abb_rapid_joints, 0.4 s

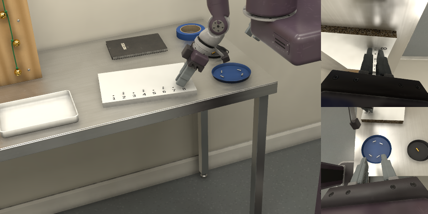R joints -11 46 43 77 78 44 22, 411 33 129, -9 67 -74, 99 13 -1, 34. L joints 1 56 42 90 60 -37 14, 376 309 39, 17 52 -84, -95 31 1, 14. Torso joints 847. Camera -1006 836 855, 81 -27 -52, -34 -94 -6
T_ROB_R: MoveAbsJ [-11.1,46.2,42.7,76.5,77.7,43.6,21.8], vmax, fine, tool0;
T_ROB_R: g_MoveTo 33.6;
T_ROB_L: MoveAbsJ [0.8,56.4,42.2,90.3,59.6,-36.7,13.7], vmax, fine, tool0;
T_ROB_L: g_MoveTo 13.7;
Set_torso [846.6];

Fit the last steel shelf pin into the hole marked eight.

T_ROB_L: MoveAbsJ [0.9,55.8,42.3,90.8,59.5,-36.7,13.7], vmax, fine, tool0;
